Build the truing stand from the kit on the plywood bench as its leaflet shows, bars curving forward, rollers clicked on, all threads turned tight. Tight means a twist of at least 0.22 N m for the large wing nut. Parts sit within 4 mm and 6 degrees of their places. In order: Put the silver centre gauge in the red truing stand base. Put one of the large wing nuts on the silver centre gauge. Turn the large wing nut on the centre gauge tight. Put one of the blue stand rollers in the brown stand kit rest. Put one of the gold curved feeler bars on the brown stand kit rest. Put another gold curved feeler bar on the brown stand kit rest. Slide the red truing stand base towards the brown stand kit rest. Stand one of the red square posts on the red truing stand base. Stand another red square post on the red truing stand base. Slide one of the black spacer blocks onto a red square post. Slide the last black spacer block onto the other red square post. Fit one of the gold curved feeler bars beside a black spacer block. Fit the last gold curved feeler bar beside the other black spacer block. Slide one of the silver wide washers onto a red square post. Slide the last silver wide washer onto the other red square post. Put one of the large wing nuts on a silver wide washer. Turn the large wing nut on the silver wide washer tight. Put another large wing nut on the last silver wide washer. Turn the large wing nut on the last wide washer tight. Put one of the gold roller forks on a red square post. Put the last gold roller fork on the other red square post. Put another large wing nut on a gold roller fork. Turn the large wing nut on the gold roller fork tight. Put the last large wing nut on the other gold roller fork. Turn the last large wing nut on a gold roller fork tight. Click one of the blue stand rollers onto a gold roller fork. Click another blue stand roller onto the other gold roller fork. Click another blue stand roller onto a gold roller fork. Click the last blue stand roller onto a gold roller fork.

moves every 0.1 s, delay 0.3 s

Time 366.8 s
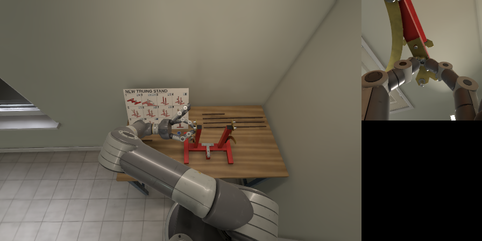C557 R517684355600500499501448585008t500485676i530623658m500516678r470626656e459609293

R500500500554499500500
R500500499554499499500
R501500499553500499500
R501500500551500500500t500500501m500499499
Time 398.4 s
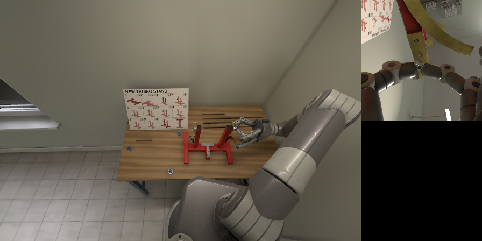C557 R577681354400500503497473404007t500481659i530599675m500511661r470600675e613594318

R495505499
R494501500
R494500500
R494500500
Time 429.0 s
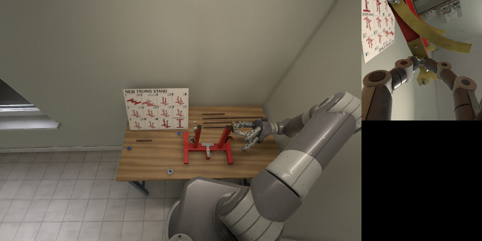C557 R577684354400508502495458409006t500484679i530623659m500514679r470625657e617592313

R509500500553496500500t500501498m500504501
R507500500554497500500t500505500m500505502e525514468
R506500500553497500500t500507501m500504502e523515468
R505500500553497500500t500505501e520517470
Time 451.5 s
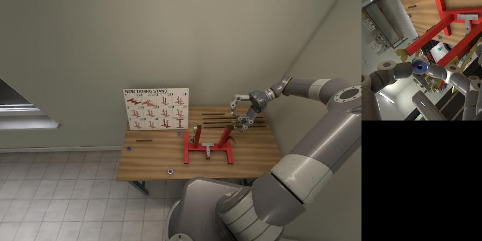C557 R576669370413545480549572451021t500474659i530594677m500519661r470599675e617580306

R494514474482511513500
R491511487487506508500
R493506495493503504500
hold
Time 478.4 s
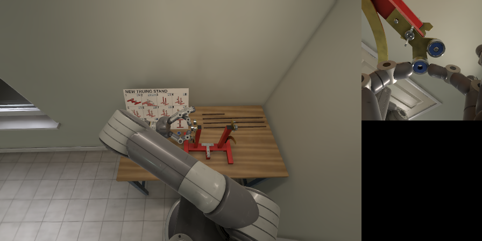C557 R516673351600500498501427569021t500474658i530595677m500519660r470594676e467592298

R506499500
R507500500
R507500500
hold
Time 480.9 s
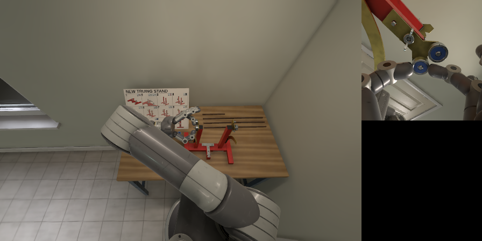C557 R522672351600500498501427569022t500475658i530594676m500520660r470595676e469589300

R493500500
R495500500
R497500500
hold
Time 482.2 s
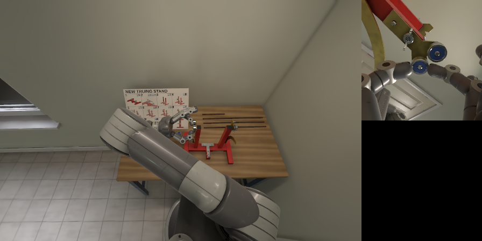C557 R519673351600500498501427569023t500473659i530594676m500519661r470595676e467591299

R482500501i500518488r500516489
R484500500t500501500r500513490
R489499500i500508494r500510492
R494499500i500503497r500506495
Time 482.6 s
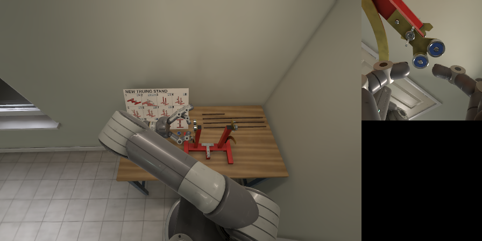C557 R514673351600500498501428569033t500470658i530610668m500526660r470610668e466593298

R498500500i500502498
hold
hold
R494501501490497504500t500496500m500504500
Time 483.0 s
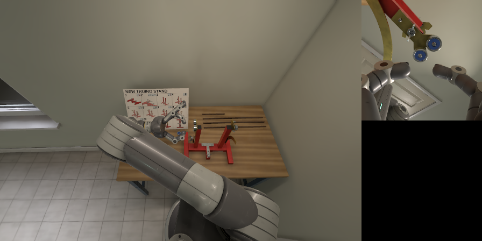C557 R509672351600500498501428569033t500470658i530623658m500527660r470623658e464595296

R488503503479495508500t500493500m500507500
R488507506470492511500
R491512511464488514500e519472513
R494515515463486516500
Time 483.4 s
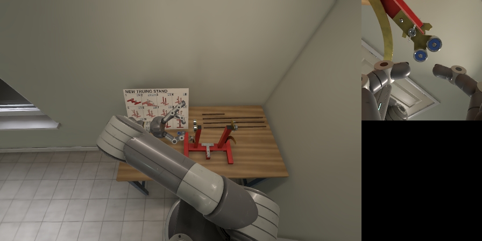C557 R507673351600502500502432573034t500470658i530624657m500528660r470624657e465594296

R496518517464484516500
R497521517465482517500
R497522518466480517500
R499523519467478518500
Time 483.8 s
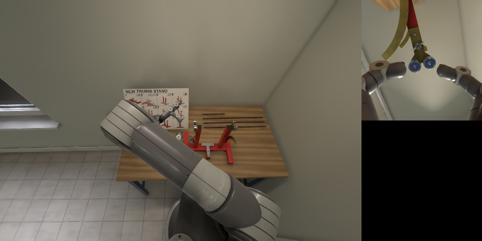C557 R503678356597524510496477597046t500464658i530624657m500534660r470624657e472583301

R500524519469476518500
R500525519471474519500
R499527519472473519500
R499529518474471519500
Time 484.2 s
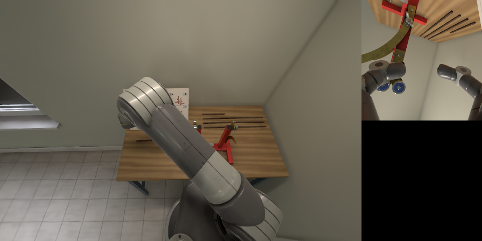C557 R501689364583554516466525591046t500464658i530624657m500534660r470624657e484573309

R500531518476469519500
R501534518478468519500
R502536517480467519500
R502537515483466518500
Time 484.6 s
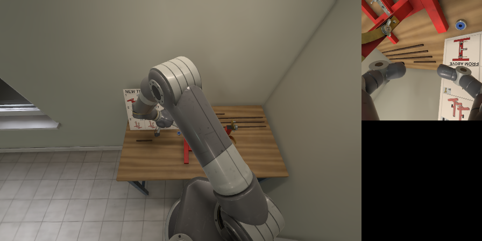C557 R500702372558580517426543552047t500464658i530624657m500534660r470624657e501567319

R503537514486467517500
R504536510488470516500
R504534508490473515500
R504526505493480512500
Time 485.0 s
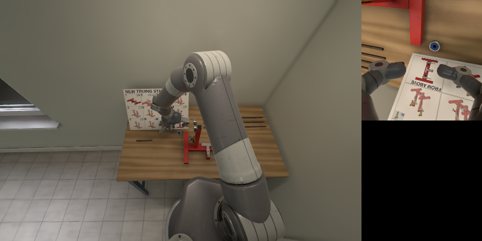C557 R499717379527596511404528495047t500464658i530624657m500534660r470624657e522571332

R503517502496487508500
R501509500498493505500
hold
hold
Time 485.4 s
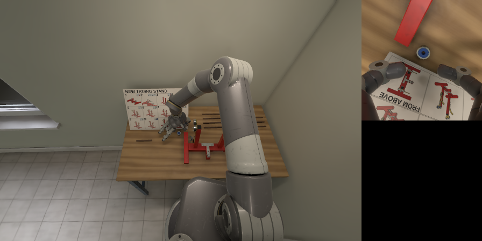C557 R500731382504600502411505454047t500464658i530624657m500534660r470624657e541583341

hold
hold
hold
R501500500
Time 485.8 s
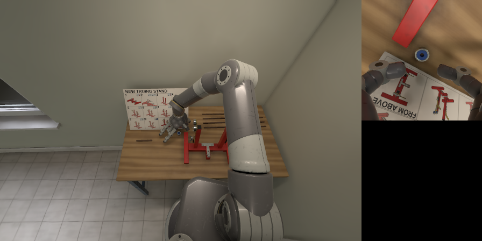C557 R500734383500600500414500448047t500464658i530624657m500534660r470624657e546586343

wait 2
R500512499500499500500t500501500m500497500e501511504
R499524499t500504500m500495500
R499525499m500495500
R499518500m500495500
R500511500t500506500m500495500
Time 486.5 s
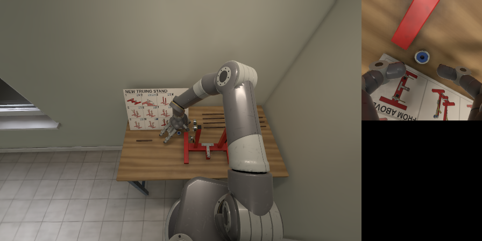C557 R500737383500600500415500448045t500464658i530624657m500533660r470624657e546588344

R500506500m500495500
R500503500m500495500
R500501500t500503500m500495500
Rt500503500m500495500
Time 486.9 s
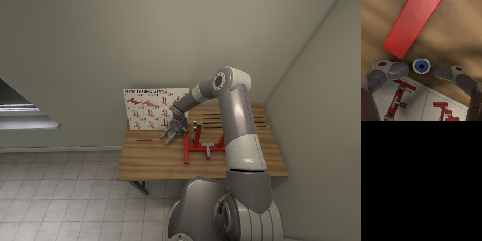C557 R500744383500600500415500448033t500469658i530624657m500526660r470624657e545595346

Rt500503500m500495500
Rt500504500m500500501
Rt500504500m500501500
Rt500501499m500497499
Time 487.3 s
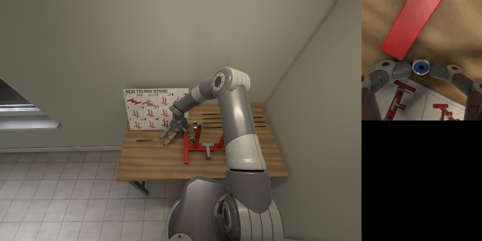C557 R500745383500600500415500448024t500473658i530624657m500521660r470624657e544595346

Rt500503497i500495504m500491496r500495504
Rt500505496i500493506m500487494r500493506
Rt500507496i500492506m500487494r500492506
Rt500509496i500492506m500486494r500492506
R501499500i500492506r500492506
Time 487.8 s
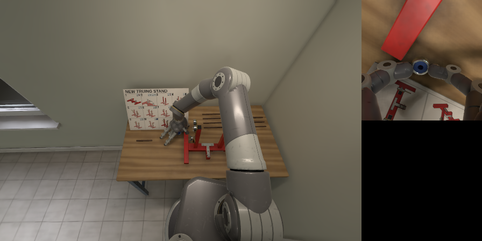C557 R500745383500600500415500448022t500474658i530622659m500519660r470622659e544595346

R501497500i500492505r500492505
R500493500i500492505r500492505
R500488500500500501500i500492505r500492505
R504478504499501504500i500492505r500492505
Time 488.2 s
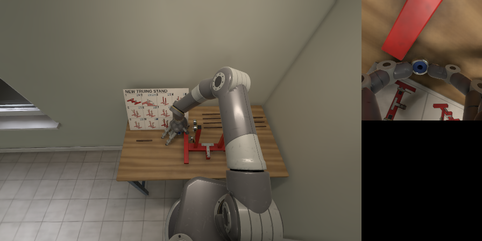C557 R500745383500600500415500448021t500474658i530612667m500519661r470612667e544595346

R509468509497502507500i500492505r500492504
R519459513495502511500i500493503r500492504
R526455515494502514500
R532456513494503516500
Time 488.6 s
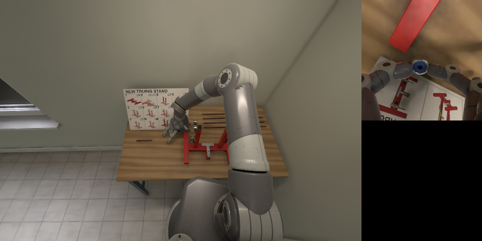C557 R501737384496600499414496449021t500474658i530602673m500519661r470602673e549591345

R535460510494503517500i500498501r500498501
R538462507495502518500
R540465504495502520500
R543467500494503521500
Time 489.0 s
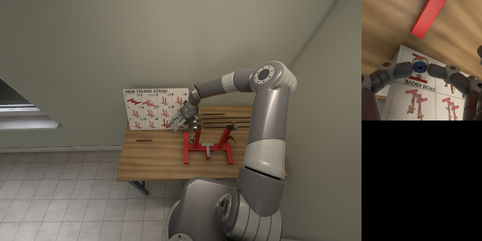C557 R512718389476597492415475453021t500474659i530596675m500519661r470596676e574586339

R547467496494503523500
R552467493495503525500
R554469488495504527500
R554471485495505528500
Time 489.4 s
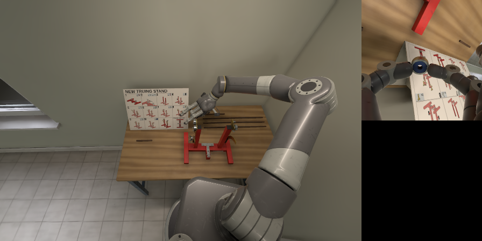C557 R529703390449585487425449458021t500474659i530595676m500519661r470595676e601591327

R554473481495505528500
R553474477496505527500
R551475473496505526500
R548476470496506526500
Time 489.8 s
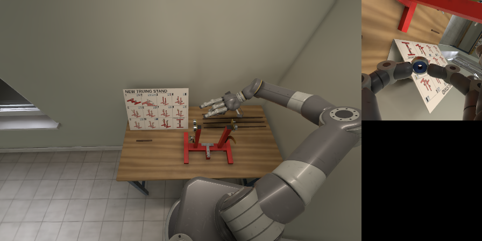C557 R552689384420558487448421467021t500474659i530595676m500519661r470595676e624603309

R540479470497506524500
R531482471497505520500
R516487477497505517500e511543461
R505492484498504514500e507549464
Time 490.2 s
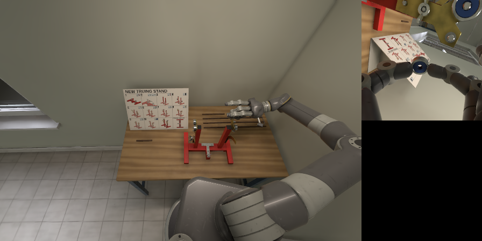C557 R573677372403524494478406474021t500474659i530595676m500519661r470595676e636615290

R501497491499502509500e502531480
R499499498e500513493
Re499507498
R499500500
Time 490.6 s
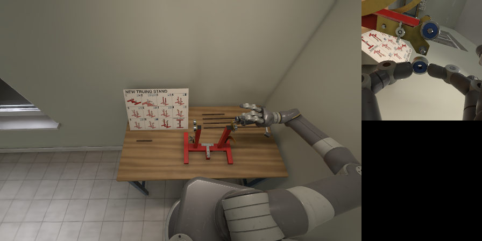C557 R579672364400502501498403477021t500474659i530595676m500519661r470595676e641631274

hold
hold
hold
hold
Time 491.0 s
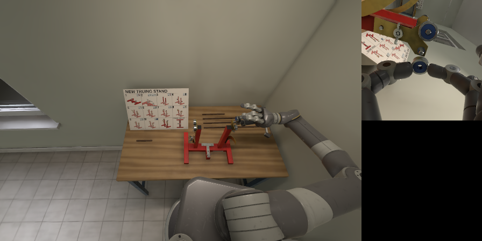C557 R579672363400500500500403477021t500474659i530595676m500519661r470595676e641635272

hold
R499499500
hold
hold
hold
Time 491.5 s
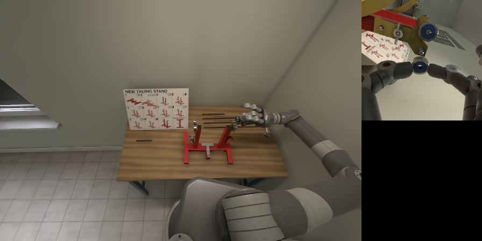C557 R579672363400500500500403477021t500474659i530595676m500519661r470595676e641635272

R500501495
R499502491500501501500
R499501490
R499501492
R500501495
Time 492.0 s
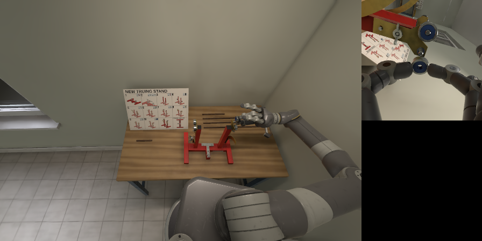C557 R579672362400500500500403477021t500474659i530595676m500519661r470595676e641635271

R499501498
R497500499
R496500500
R495500500
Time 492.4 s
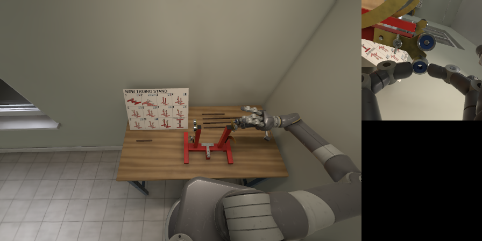C557 R578672359400499501500403477021t500474659i530595676m500519661r470595676e642635267

R494500500
R493500500
R494500500
R496500500
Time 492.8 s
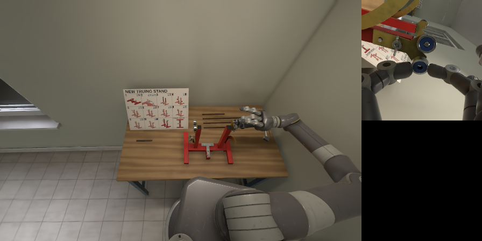C557 R577672359400499501500403477021t500474659i530595676m500519661r470595676e642635267

hold
hold
R497499500
R494499500t500512494i500501499m500480488r500501500
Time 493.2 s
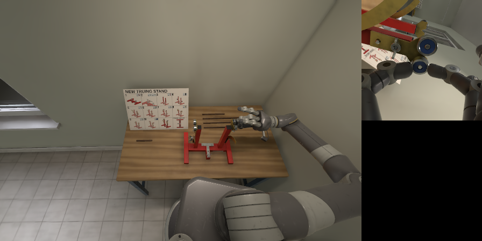C557 R574672359400499501500403477021t500474658i530595676m500519661r470595676e642635267

R493500500t500515493m500477486
R492500500r500499500
R491500500m500476485
R490500500i500499501
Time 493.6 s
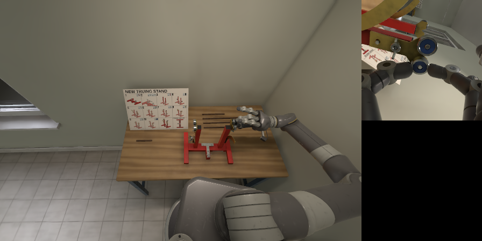C557 R573672359400499501500403478021t500474658i530595676m500519661r470596676e641635267

R490500500
R489500500
hold
Rt500515493m500477487
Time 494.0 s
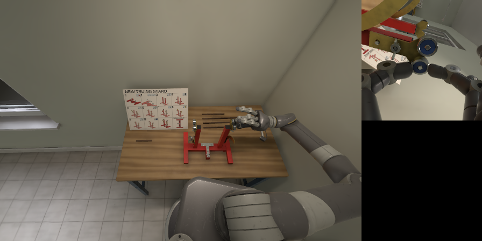C557 R572672359400500502500403477021t500474658i530595676m500519660r470594676e641635267

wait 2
R493500500
R497500500
R501500500
R505500500
R507500500
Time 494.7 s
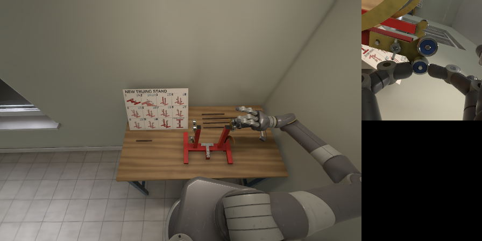C557 R572672359400500502500403477022t500474658i530594676m500519660r470594676e641635267

R508500499
R506499499
R504499500
hold
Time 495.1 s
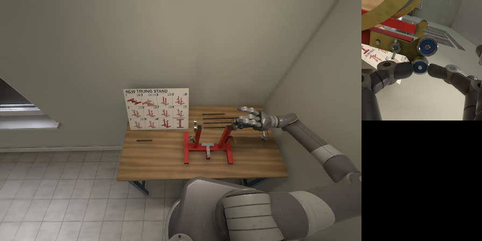C557 R575672359400500501500403477021t500474659i530594676m500519661r470594676e642635267

hold
R500500500t500508496m500488494
R499500500t500500499m500499500
R498500500t500498500m500502500
R496500500t500497500m500503500
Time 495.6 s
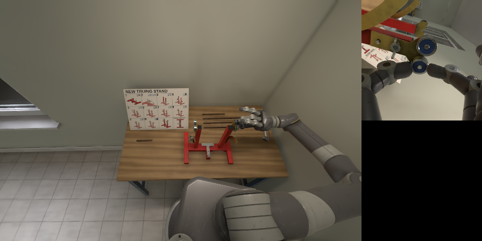C557 R576672359400499501500403477021t500474659i530594676m500518661r470594676e642635267

R499500500t500496500m500505500
R505500500t500496500i500514493m500508500r500513493
R513500500t500498499i500517491m500507499r500517491
R517500500t500500499i500517490m500504499r500521487
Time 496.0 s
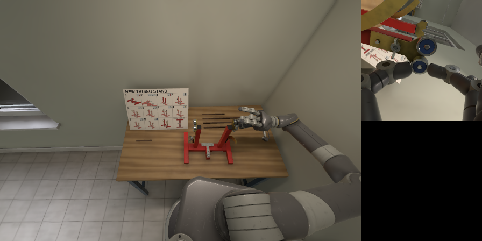C557 R575672359400499501500403477023t500473659i530594676m500519661r470594676e642635267

R518500500i500515490r500517488
R516500500i500513490r500513491
R511500500i500510492r500508494
R506500500r500504497
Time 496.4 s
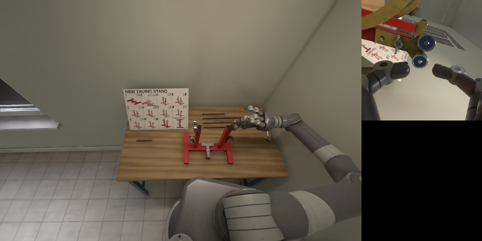C557 R580672359400499501500403477034t500470658i530610668m500527660r470610667e642635267

Ri500503497
Rr500503497
Ri500501499r500501499
Ri500504496r500501499
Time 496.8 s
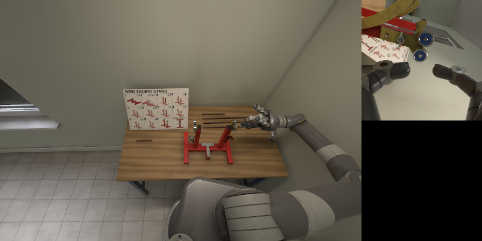C557 R585672359400499501500403477033t500470658i530624658m500527660r470623659e642634268

R500499500500500499500t500496500i500504496m500504500r500502498
R502498501500499490500t500491504m500513508
R501495502500497480500t500486513m500520518e503463500
R490487504499497470500t500474517i500503497m500520514e504458496
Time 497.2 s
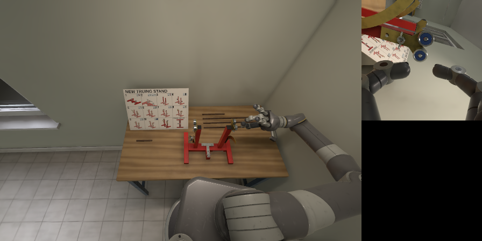C557 R585672359400499501500403477033t500470658i530622659m500527660r470623659e642634268

R482480504499497466500t500476513i500503497m500521509e502462491
R498477489500499471500e502464477
R520478474501501479500e501463465
R535483472501502487500i500503497m500503500
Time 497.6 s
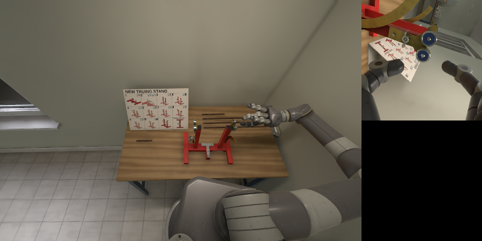C557 R584670360404526498475406478068t500455669i530621660m500547675r470623659e643622267

R536488480501502491500t500499499
R527493490501501493500
R518495496500501495500t500499500i500503497
R509497498500501497500
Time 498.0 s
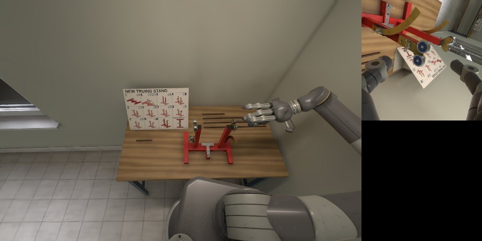C557 R590661352418558499444420478098t500438676i530621661m500560678r470623659e643606256

R503499499500500499500i500503497
R500500500i500503497
Ri500503497
Ri500503497
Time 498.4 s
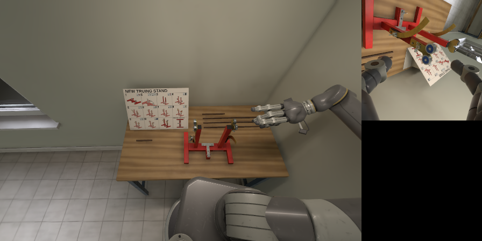C557 R599659349423564501437425479100t500437676i530619662m500561678r470623659e642600251

Ri500504497
hold
hold
Ri500505496
